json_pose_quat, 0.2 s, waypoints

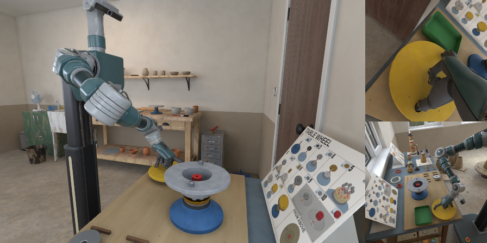R 384 10 29, -15 0 -99, 99 2 -15, 77, tips 12 2 126, 21 42 64, 4 146 97, -10 38 59, -22 38 54. Base. Camera 701 -738 400, -29 94 -17, 95 30 1
{"arm": {"position": [0.384, 0.010, 0.029], "rotation": [0.053, -0.699, -0.711, 0.052], "gripper": 0.077, "thumb": [0.012, 0.002, 0.126], "index": [0.021, 0.042, 0.064], "middle": [0.004, 0.146, 0.097], "ring": [-0.010, 0.038, 0.059], "little": [-0.022, 0.038, 0.054]}, "base": [0.000, 0.000, 0.000]}

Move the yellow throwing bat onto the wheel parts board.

{"arm": {"gripper": 0.081, "thumb": [0.011, -0.004, 0.125], "index": [0.021, 0.041, 0.064], "middle": [0.003, 0.146, 0.097], "little": [-0.020, 0.037, 0.055]}}
